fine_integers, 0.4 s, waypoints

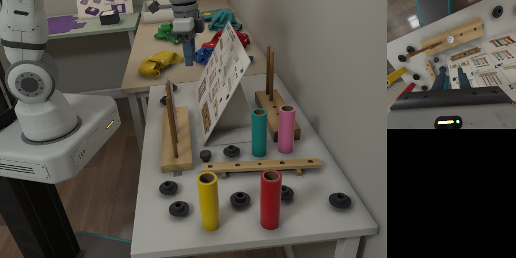R 419 209 274, 0 0 -100, -9 100 0, 30. Camera 734 -673 623, -30 80 -53, 95 29 -9
41949,20874,27418,-1404,31341,-18,2993

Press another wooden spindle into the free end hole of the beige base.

50728,30966,32086,5580,30876,58,2993
